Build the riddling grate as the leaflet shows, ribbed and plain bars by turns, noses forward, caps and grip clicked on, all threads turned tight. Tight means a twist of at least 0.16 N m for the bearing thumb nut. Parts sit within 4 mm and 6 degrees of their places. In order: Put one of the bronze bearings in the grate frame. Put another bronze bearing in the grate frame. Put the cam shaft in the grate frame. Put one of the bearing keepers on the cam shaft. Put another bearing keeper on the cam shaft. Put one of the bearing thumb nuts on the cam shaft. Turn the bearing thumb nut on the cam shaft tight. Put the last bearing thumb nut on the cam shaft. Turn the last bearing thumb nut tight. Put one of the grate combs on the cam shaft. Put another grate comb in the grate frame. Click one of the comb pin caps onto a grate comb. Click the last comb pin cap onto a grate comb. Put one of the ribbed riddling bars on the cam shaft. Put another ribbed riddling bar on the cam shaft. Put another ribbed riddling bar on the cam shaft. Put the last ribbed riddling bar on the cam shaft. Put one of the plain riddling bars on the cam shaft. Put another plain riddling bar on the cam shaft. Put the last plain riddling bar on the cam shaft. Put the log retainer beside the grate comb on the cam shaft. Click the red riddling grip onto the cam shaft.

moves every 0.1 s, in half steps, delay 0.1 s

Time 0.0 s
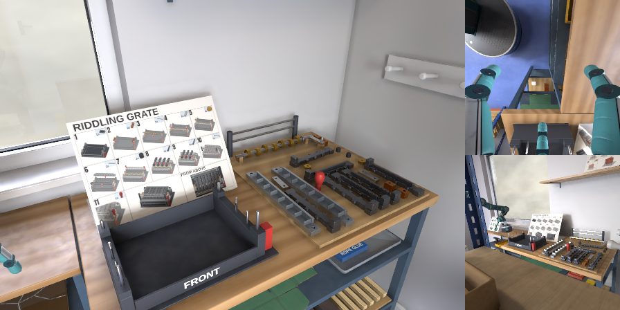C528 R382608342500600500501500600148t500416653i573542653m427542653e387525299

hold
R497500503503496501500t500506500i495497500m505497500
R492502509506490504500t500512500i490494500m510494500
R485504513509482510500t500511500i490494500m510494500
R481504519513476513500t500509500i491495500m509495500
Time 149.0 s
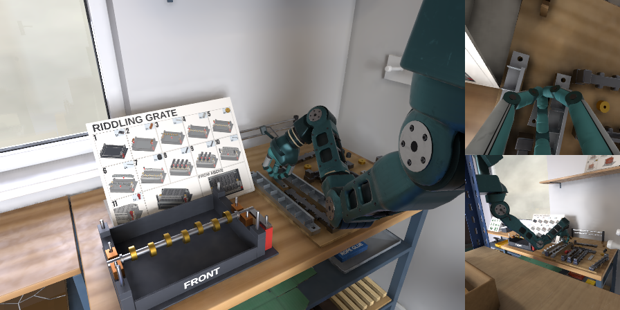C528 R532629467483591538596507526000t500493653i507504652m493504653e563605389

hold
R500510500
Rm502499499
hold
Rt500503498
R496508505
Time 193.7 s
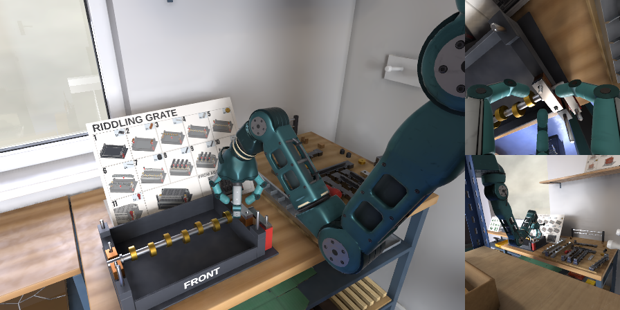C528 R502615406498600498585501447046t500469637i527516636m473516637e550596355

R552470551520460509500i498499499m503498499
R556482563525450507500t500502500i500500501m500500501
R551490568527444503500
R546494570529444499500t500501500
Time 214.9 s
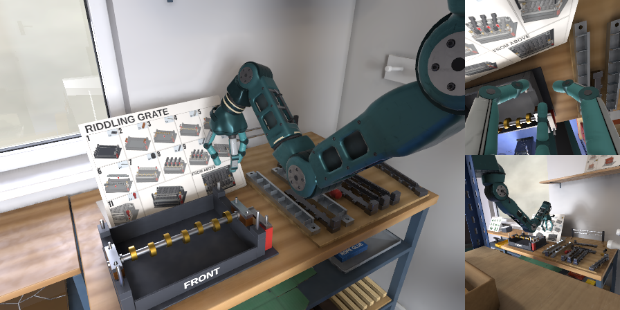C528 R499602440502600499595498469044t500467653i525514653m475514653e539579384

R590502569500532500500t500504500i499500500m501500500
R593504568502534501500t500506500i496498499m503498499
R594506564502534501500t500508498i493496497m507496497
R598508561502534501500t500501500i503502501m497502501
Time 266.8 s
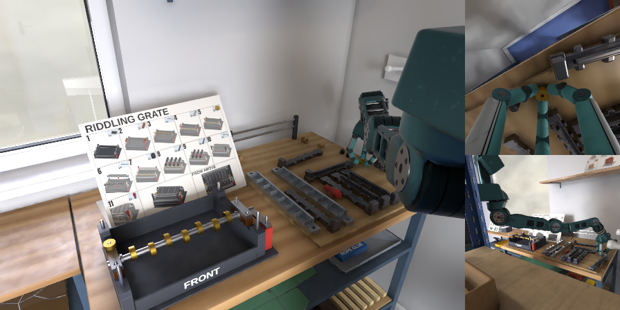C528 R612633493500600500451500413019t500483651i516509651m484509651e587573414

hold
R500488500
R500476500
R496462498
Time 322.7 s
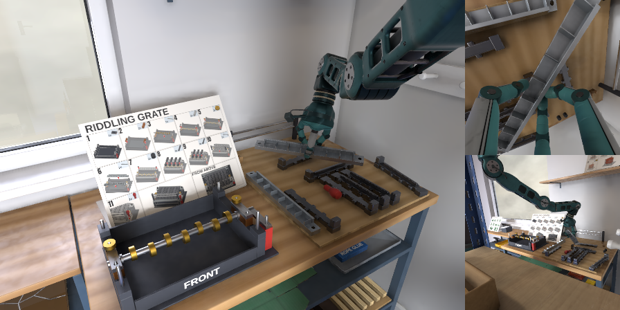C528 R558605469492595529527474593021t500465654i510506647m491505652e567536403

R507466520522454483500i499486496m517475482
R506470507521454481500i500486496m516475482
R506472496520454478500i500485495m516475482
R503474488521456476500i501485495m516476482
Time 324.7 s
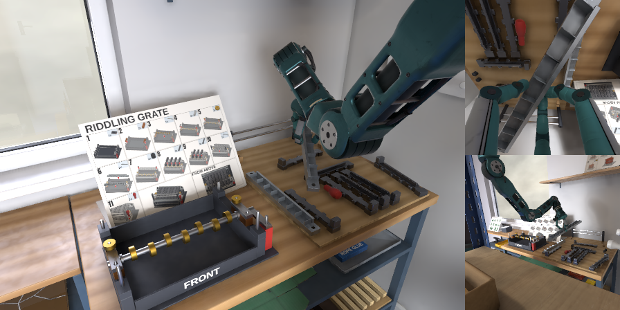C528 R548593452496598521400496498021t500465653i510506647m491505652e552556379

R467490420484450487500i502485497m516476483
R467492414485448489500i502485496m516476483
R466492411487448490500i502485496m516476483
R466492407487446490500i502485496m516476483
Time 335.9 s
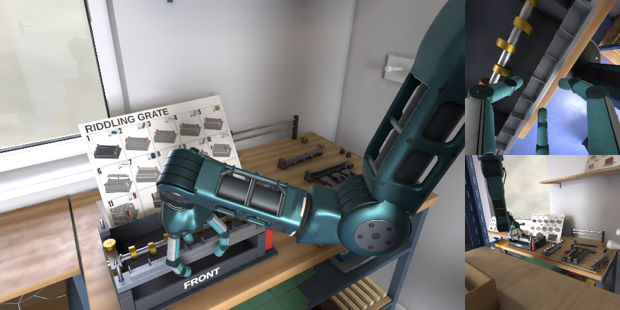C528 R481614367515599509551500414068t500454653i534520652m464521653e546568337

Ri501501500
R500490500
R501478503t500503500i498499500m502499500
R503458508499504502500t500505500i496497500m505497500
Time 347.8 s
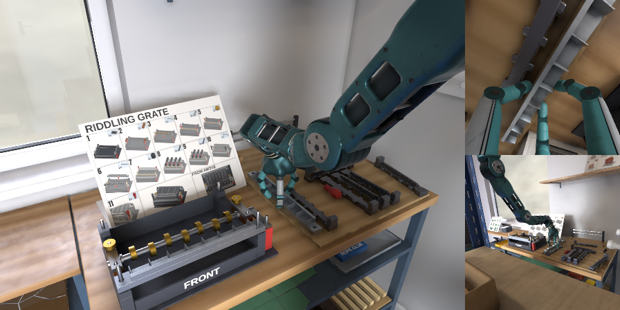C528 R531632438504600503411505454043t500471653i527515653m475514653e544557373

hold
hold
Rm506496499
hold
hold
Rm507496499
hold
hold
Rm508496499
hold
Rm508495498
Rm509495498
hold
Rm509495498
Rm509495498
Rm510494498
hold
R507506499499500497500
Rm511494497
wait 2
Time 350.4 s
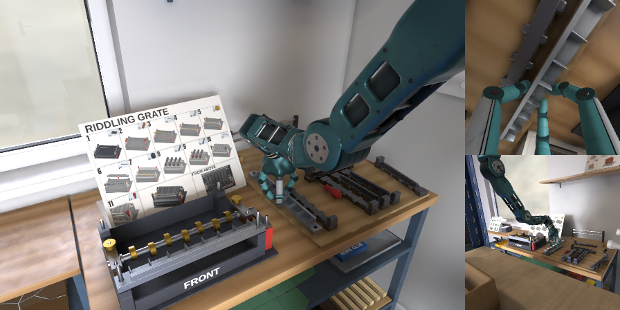C528 R531632438504600503412505453027t500468653i515509648m486508652e544558373

Ri485491491m527483480
Ri488491492m524484481
Ri488491492m524483481
Ri489490492m523482481
R506500501i490489492m522482481
R506498501t500536483i490489492m522481481
R506492501i491488493m521480482
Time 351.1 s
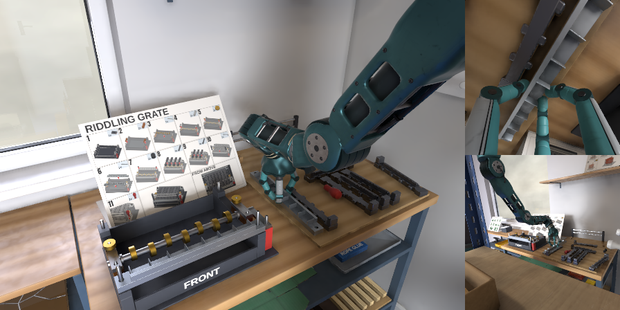C528 R531632438504600503412505454024t500466654i512507647m489506651e544558373

R504488500i491488493m521479482
R502482501i492487493m520479482
R499478502i492487492m520479481
R499476502t500536482i493487492m519478481
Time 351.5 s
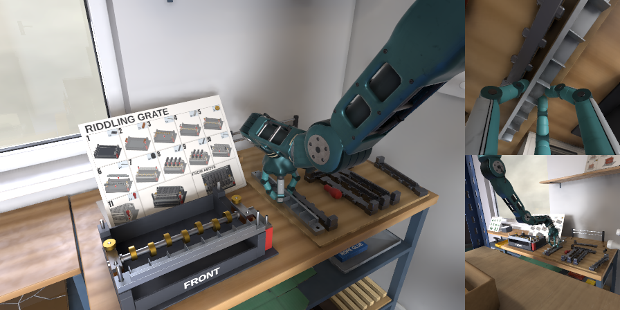C528 R532631438504600502411505454023t500466654i512507648m489506651e545558373

R500478500i494487493m519478481
R500476500i495486493m518478482
Ri495486494m518477482
Ri496486494m517477482
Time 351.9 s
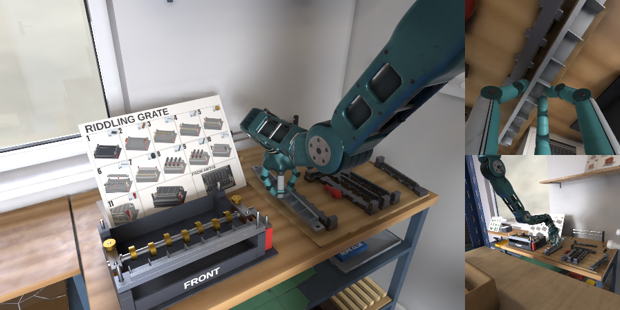C528 R532628438504600502411505454023t500466653i512507648m489506651e545558372

Rt500537482i497486495m517477483
Ri497486495m516476483
Ri498486495m516476483
Rt500537481i499486495m515476483
R498490499i500485495m515476483
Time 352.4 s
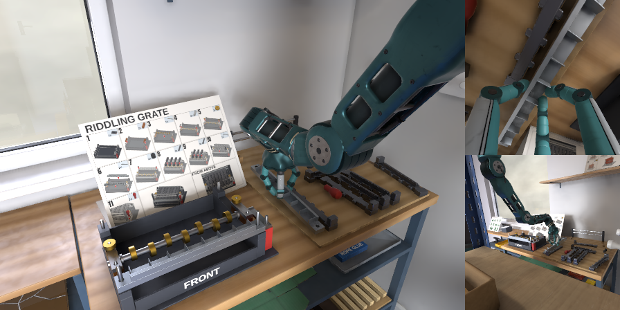C528 R532628439504600502411505454023t500466654i512507648m489506651e545558372

Ri500485495m515476483
Ri501484496m515476484
Ri501484496m515476484
Ri501484496m515476484
R501486498i501484496m515476484
R501474498i501484496m515476484
R502458494i501484496m515476484
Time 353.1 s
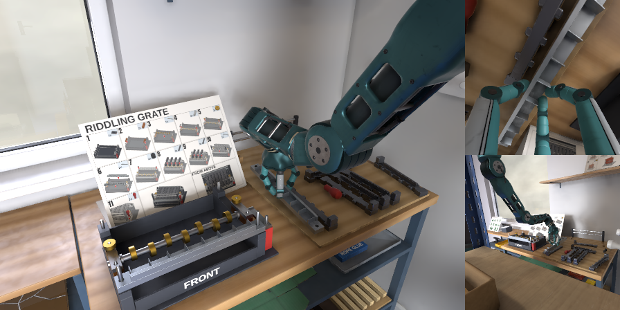C528 R531628439504600502411505454023t500466653i512507648m489506651e545558372

R507442488502500496500i501484496m515476484
R514430473503500497500i502484496m515476484
R519422456t500537480i502484496m515476484
R524418439504496500500i502485496m515476484
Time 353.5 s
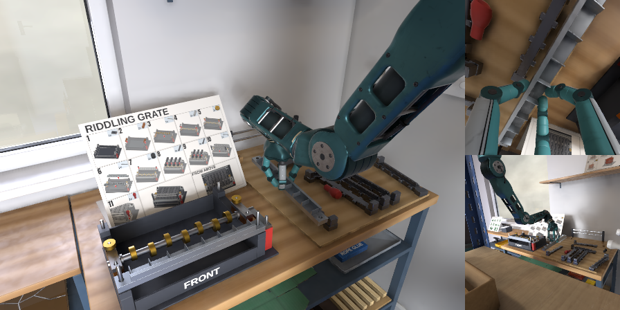C528 R533618436505600503412506454023t500466653i512507648m489506651e547561369

R527418427506494501500i502485496m515476484
R525424415508492501500i502485497m515477484
R523432410508488501500i502485497m515477484
R516440402508484501500i502485497m515477484
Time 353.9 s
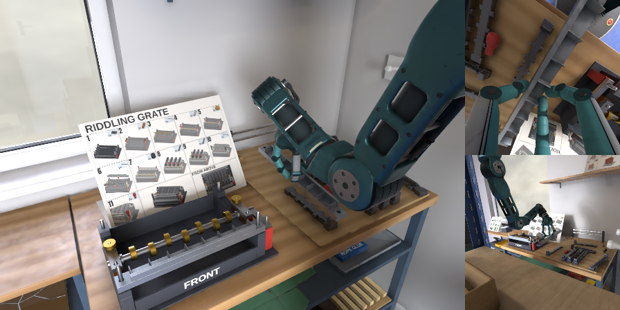C528 R538603422504600507413507451024t500466653i512507647m489506651e553567355

R507452398508480501500i502484497m515477484
R486464400509472499500i502484497m515477484
R463472408509462499500i502484497m515477484
R438478428504454500500i502484497m515477484
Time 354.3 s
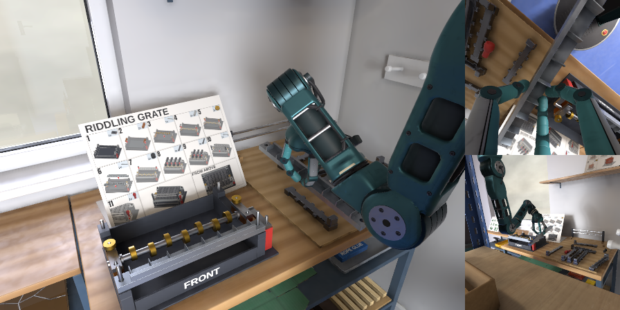C528 R539594402501599513421509439024t500467653i512507647m489506651e562570339

R419480456499450497500i502484497m515477484
R406482486496448494500i501484497m515477484
R398482504494448493500i501484497m515477484
R397482517494448493500i501484497m515476484
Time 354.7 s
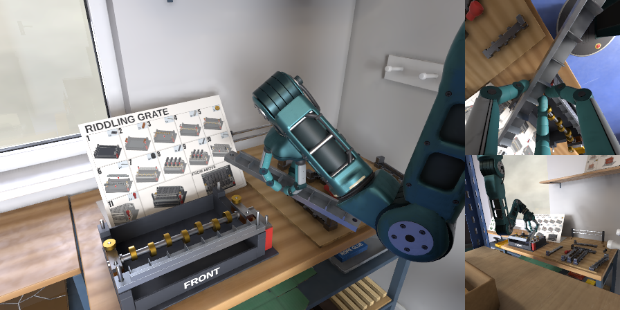C528 R524591392498599513446510417024t500467653i512507648m489506651e562570337

R399482522495448491500i502484496m515476484
R403486524495448491500i502484496m515476484
R404488526495448491500i502484496m515477484
R408490528497450492500i502484497m515477484
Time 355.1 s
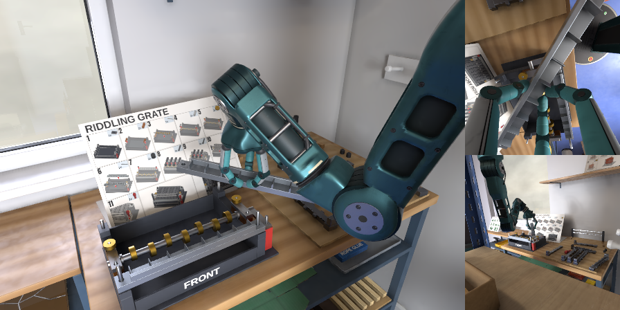C528 R503590396501600507480507402023t500467653i512507648m489506651e548568345

R409494530497450492500i502484497m515477484
R407500530496448494500i502484497m515477484
R401504527496448494500i502484496m515477484
R400510525499454497500i502484496m515477484
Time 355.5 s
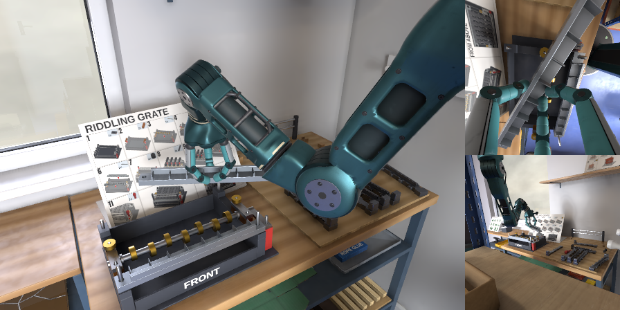C528 R484591402506600504517502401023t500467653i512507648m489506651e535562352

R402516521500460500500i502484496m515477484
R415522516501468503500i502484497m515476484
R430524511503476503500i502484497m515477484
R452522506504486506500t500534485i481489487m529483476
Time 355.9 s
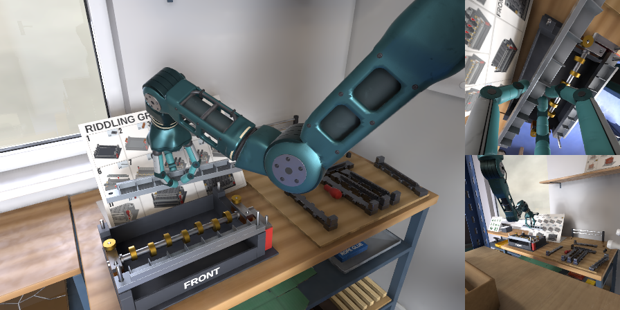C528 R465597406508600503545499411024t500467653i512507647m489506651e524555357

R473514502504492506500
R489506500
Ri488493490m525485478
R498490499503500503500i498499499m529483474
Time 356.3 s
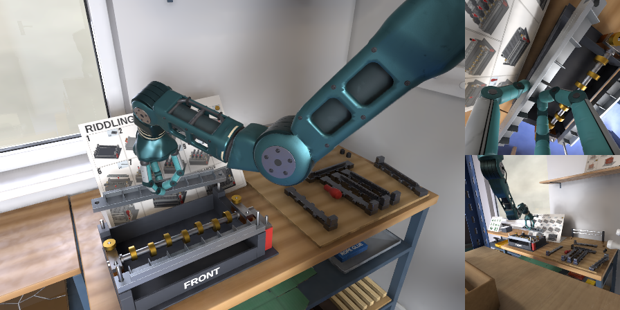C528 R458602407507600505551501414013t500469653i499499639m489506653e521553358

Rt500524488i503502503m533481470
Rt500518491i500500502m527484477
R505510498t500514494i501500505
hold
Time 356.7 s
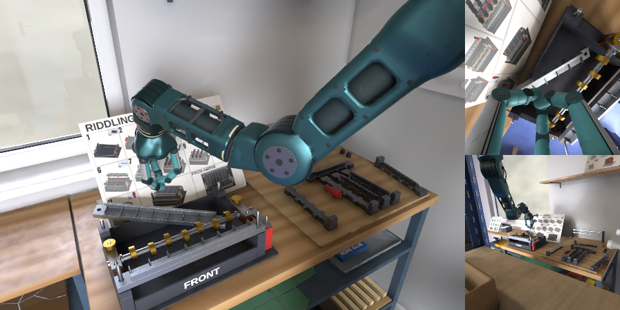C528 R457600407505600506551503414000t500489645i494497633m496502648e521553358

Rt500490506i522513519m495503504
Rt500495506i519511519m498501504
Rt500500505i519511518m499500503
Rt500507502i510506510m506496499
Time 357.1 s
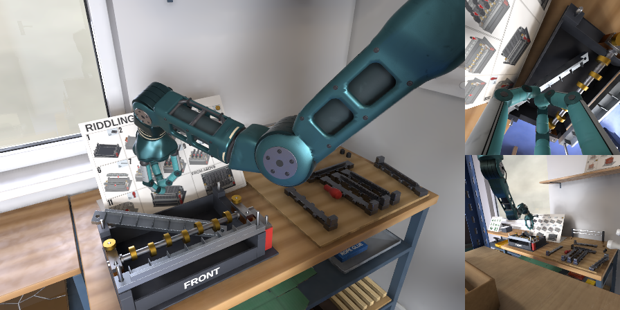C528 R458602408505600506551503414001t500485651i500500642m490506653e522554358

Rt500510500i500500502
Ri497498501
Ri496498500
Ri496498500
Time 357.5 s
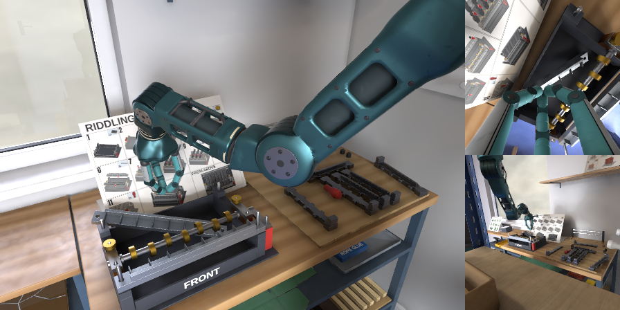C528 R458602407505600506551503414001t500492654i510506652m494504654e522554358

Ri495497500
Rt500507497i495497497m507496496
R501502498501502503500t500502498i500500498m503498497
R500506496500506504500t500488499i511506499m490506499
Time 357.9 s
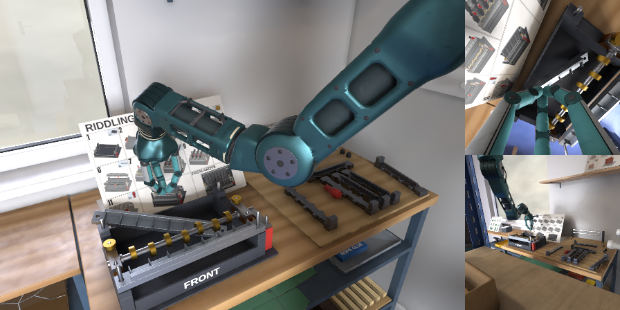C528 R458602407505600506551503414000t500492654i507504654m493504654e522554358

R499512493501512507500t500472501i521512500m478513499
R498514490502516510500t500479499i522512500m476514499
R499520487503520512500t500483499
R499524482503524512500m491505500
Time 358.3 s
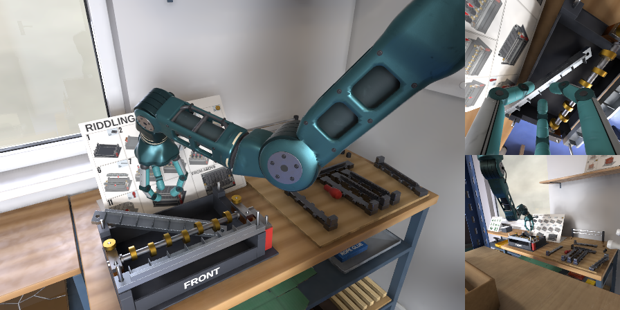C528 R457604406501600507545506411038t500471654i523513653m478513653e523555356

R499526482503528514500
R499528482504528515500
R500528480504528515500
R500526480503528514500
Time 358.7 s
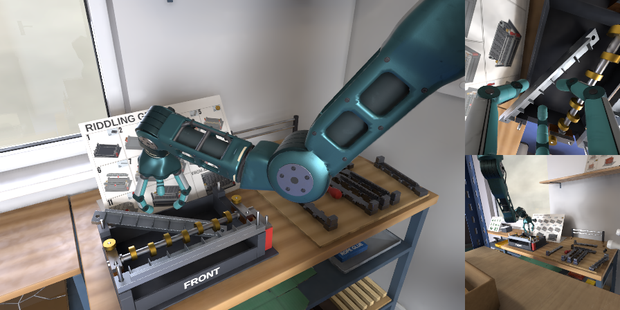C528 R457609403492599510526512404055t500465652i531518652m469518653e526558352

R499524482503524514500
R499520487502520512500
R499516491501516507500
R499510493502512505500
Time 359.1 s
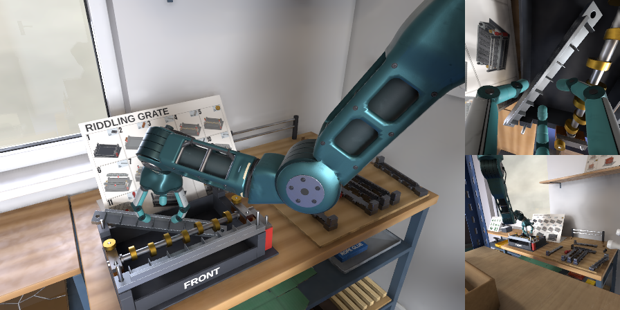C528 R456614399484598514508515401055t500465652i531518652m469518653e528560349

R500506496
hold
hold
R498504499504502502500t500501500m501499500
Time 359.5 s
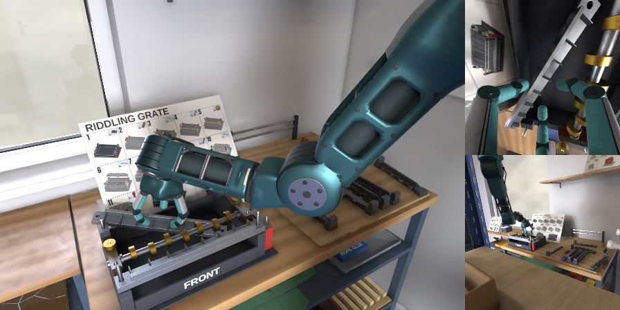C528 R456616398483597516502516401055t500465652i531518652m469518653e528560348

R499508497509504504500t500502499i497498499m503498499
R498514495514504504500t500506499i492496498m508495498
R497516497515504504500t500501500i499499500m502499500
R496522500t500504499i495497499m505497499
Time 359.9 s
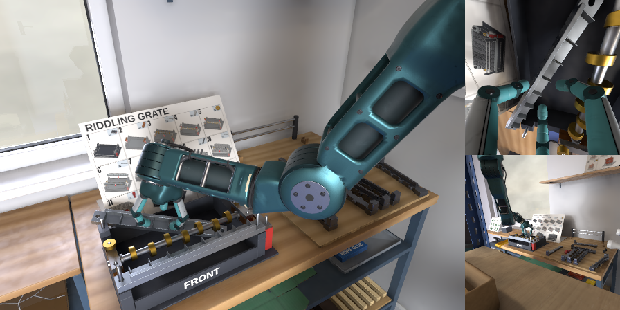C528 R456617398481596522500522402049t500467652i528516651m472516652e529561347

R493526506501502503500t500498501i503502501m496502501
R493526510497500501500
R494524508t500497501m496502501
R496522505503500499500
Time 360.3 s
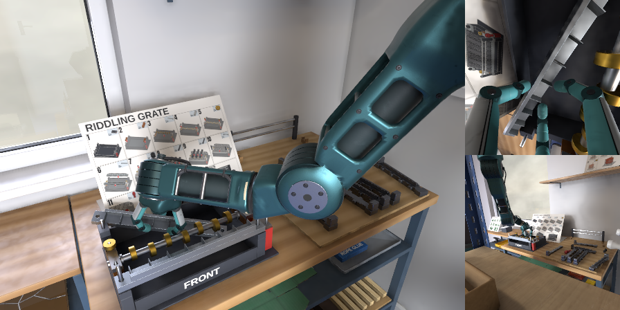C528 R455622399480595525498525403048t500467652i528516652m472516652e527560347

R498518504509502499500
R499512502510502502500
R500506500508502501500
hold
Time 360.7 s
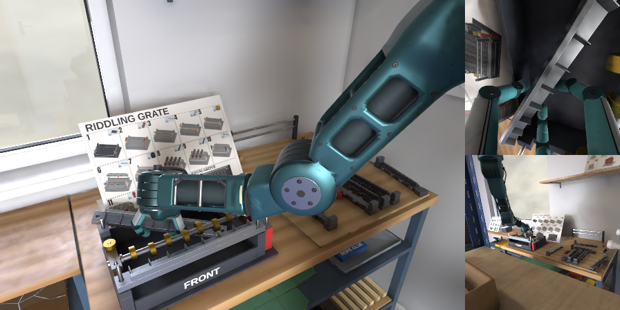C528 R454626400480594529497529404051t500466653i529517652m471517652e525559347

hold
R500500500i500500501
hold
hold
R502500501
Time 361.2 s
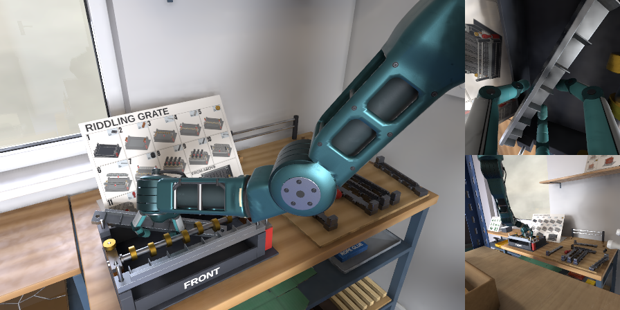C528 R454627400481593531497531405051t500466653i529517653m471517652e525559347

Rt500503500i497498500m502499500
R504500500t500505500i495497500m504498500
Rt500505500i495497500
Rt500505500i495497500m504498500
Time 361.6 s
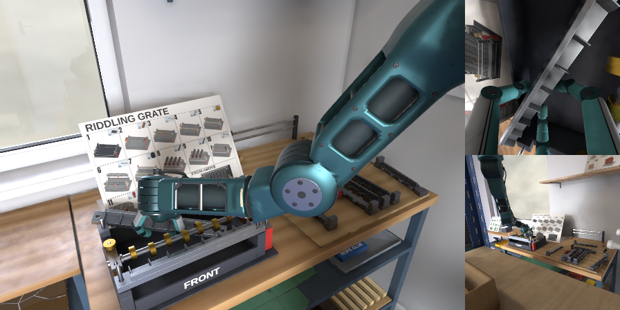C528 R455627400480593531497531405045t500469653i526515653m473516652e525559347

Rt500500499i495497500m504498500
Ri497499500m504497500
Rt500500499i499500499m505497500
Rm505497500
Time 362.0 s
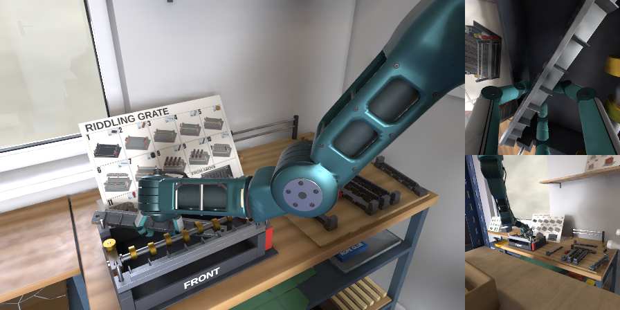C528 R455627400480593531497531405040t500469652i523513653m476514653e526559347

Rt500499500m505497499
Rm506497499
Rm506497499
hold
Rm506496499
Rm507496499
hold
R501500503m508496498
Rm508495498
Rm508495498
Rm509495498
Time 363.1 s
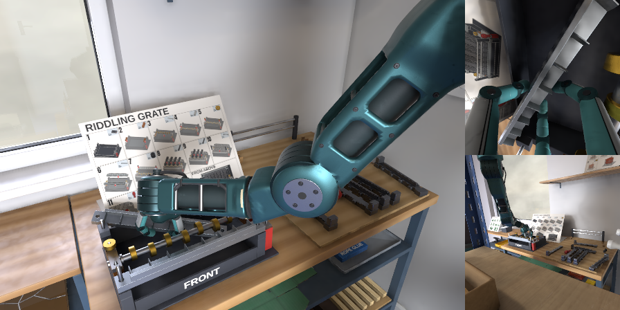C528 R454627399480593531497531405037t500467652i523513652m482510655e526559346

Rm509495498
Rm510494497
Rm510494497
Rm511494497
hold
Rm512493497
Ri499499500m509495496
Rt500512496i486492494m521488487
Rt500523491i474485485m533481475
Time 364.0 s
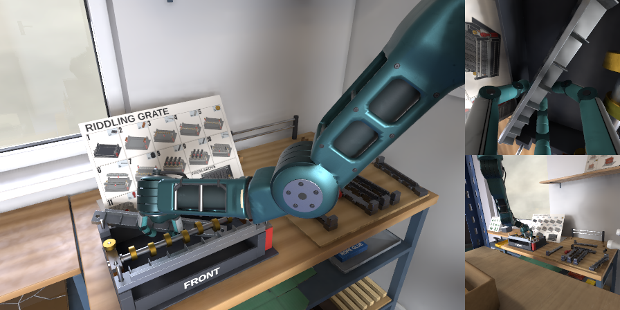C528 R454627399480593530497530405035t500466653i522513652m485509656e526559346

Rt500529487i469482479m540477466
Rt500530487i478487485m537478468
Rt500531487i484491490m531481473
Ri489493493m526484478
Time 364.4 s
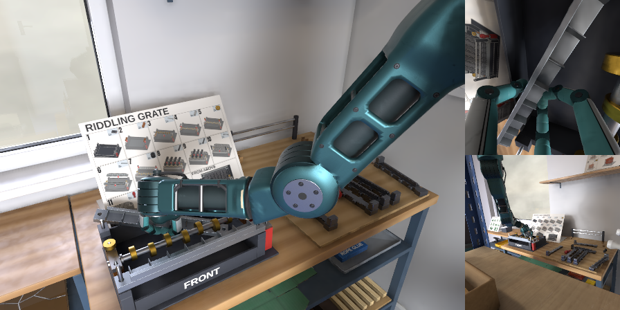C528 R455627399481593531497531405018t500464653i507504645m495503651e526559346

Rt500533486i490492493m525483478
Ri490492493m525483478
R498494504i491491493m525482478
R498490504i491491493m524482478
R497486503i492490493m524481478
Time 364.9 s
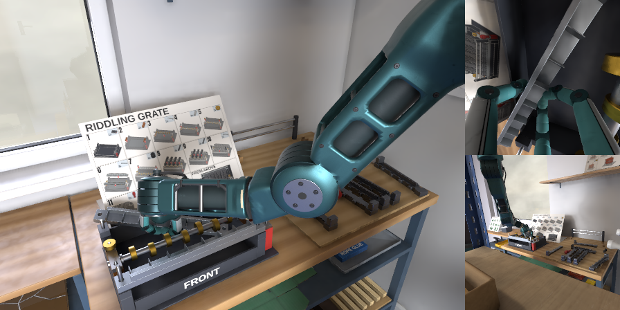C528 R455627399481593531497531405018t500464653i507504646m494503651e526559346

R497482503501498503500i492490493m523480478
R493476506501496503500t500533485i492489493m523480478
R490472509502494501500i493489493m522479478
R488470508502494501500i493489493m522479478
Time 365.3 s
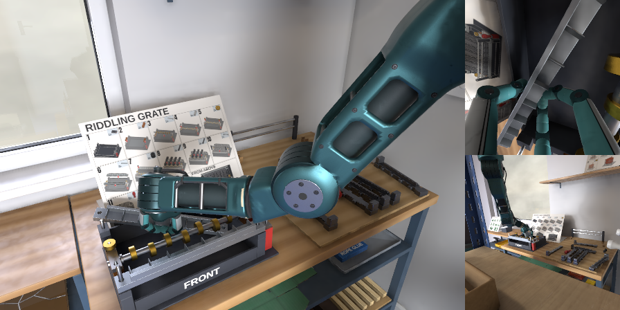C528 R454626400480593529498530405018t500464653i507504646m494503651e526559347

R491468507502494501500t500534485i494489494m522479479
R493470506503496499500i495489494m521479479
R493476506501496498500i495489494m521478479
R497482503501496498500i496488495m520478480
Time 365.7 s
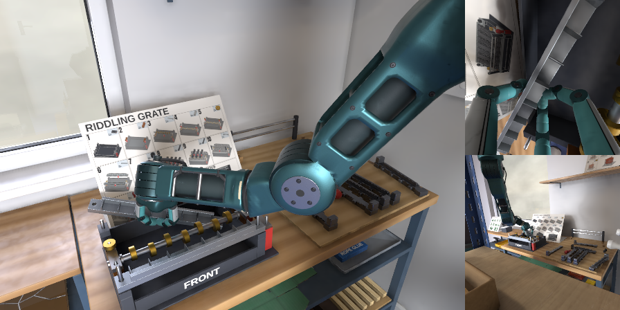C528 R452621402479594529502530405018t500464653i507504646m494503651e526559348

R497484503i496488495m520478480
Rt500534484i497488495m520478480
Ri497488495m519477480
Ri498488495m519477480
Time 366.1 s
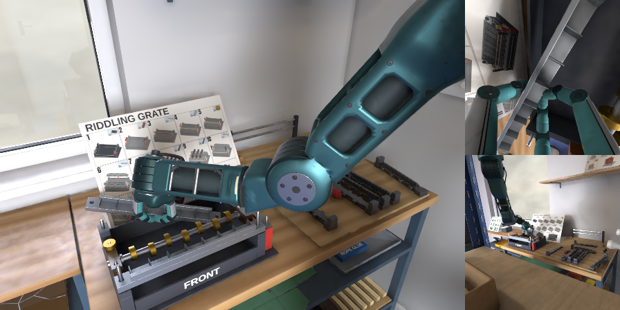C528 R451620403480594528504529404018t500464653i507504646m494503651e525558348

Ri499488496m518477481
Ri499488496m518477481
Ri500488497m517476481
Ri500488497m517476481
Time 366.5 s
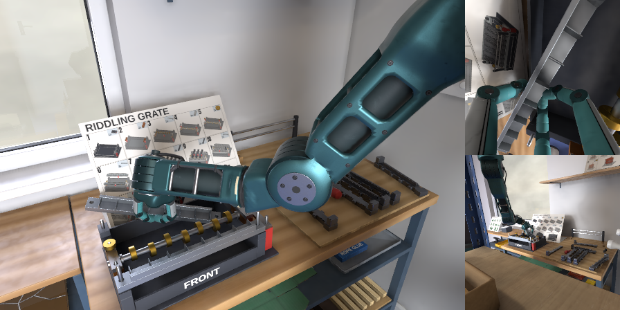C528 R451620403480594528503529404018t500464653i507504646m494503651e525558348

Rt500535484i501488497m516476482
R503490497i501487497m516476482
Ri502487497m516476482
Rt500535483i502487497m516476482
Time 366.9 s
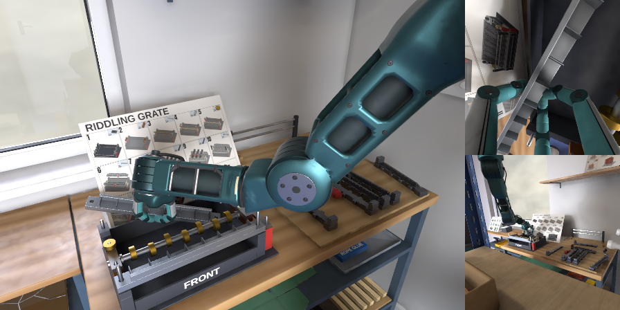C528 R451620403480594528503529404018t500464653i508504646m494503652e525558348

Ri503486497m516476482
Ri503486497m516476482
Ri503487497m516477482
Ri503487498m516477482
R503486497501500498500i503487498m516477482
